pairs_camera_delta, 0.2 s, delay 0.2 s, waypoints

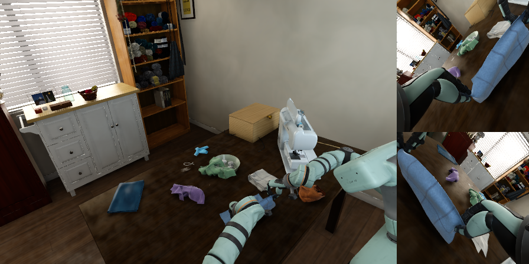R 328 286 965, 2 85 52, -71 -35 61, 0, tips 13 33 104, 18 44 104, 3 42 103. L 149 346 867, 5 84 54, 36 49 -79, 0, tips 10 -32 106, 19 -40 105, 4 -41 105. Base. Camera 845, -8 -88 -47

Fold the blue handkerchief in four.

R: position x=-2 y=+1 z=+15 rotation rx=-0.9 ry=+0.9 rz=-0.4 thumb thumb_x=+1 thumb_y=+3 thumb_z=-1 index index_x=+0 index_y=-2 index_z=-1 middle middle_x=+0 middle_y=+0 middle_z=+0 | L: position x=-6 y=-2 z=+22 rotation rx=+0.2 ry=-0.2 rz=+0.5 thumb thumb_x=+3 thumb_y=-15 thumb_z=-5 index index_x=-2 index_y=+7 index_z=-3 middle middle_x=+0 middle_y=+3 middle_z=-2 | base forward=+0 left=+0 turn_left=-0.1
